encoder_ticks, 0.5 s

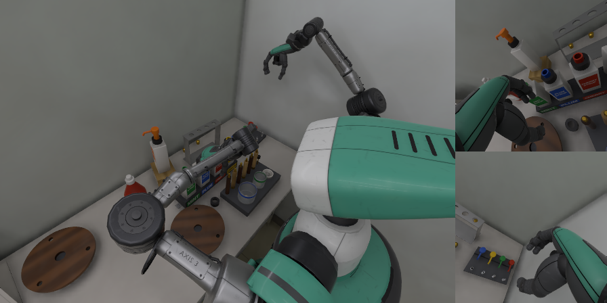R joints 149 69 -104 78 93 -89 11, 520 -455 435, -1 1 -100, 100 -6 -1, 53, tips 15 13 124, 24 80 126, 7 81 125, -10 40 66, -22 39 59. L joints 115 22 -89 116 70 -101 105, 441 -15 230, 1 1 -100, -97 -25 -1, 52, tips 15 -14 124, 24 -80 125, 6 -80 125, -10 -40 66, -21 -39 60. Torso joints 209. Base. Camera 97 348 800, 45 -57 -69, -74 -67 7
3740,2834,867,2936,3108,1035,2176,53,15,13,124,24,80,126,7,81,125,-10,40,66,-22,39,59,3354,2295,1034,3366,2840,896,3241,52,15,-14,124,24,-80,125,6,-80,125,-10,-40,66,-21,-39,60,209,0,0,2048

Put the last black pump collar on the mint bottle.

3748,2798,878,2801,3128,1009,2050,53,15,13,124,24,80,125,6,82,125,-10,40,66,-21,39,59,3235,2247,903,3359,2681,967,3343,52,15,-14,124,24,-80,125,6,-80,125,-10,-41,66,-21,-39,60,209,0,0,2048
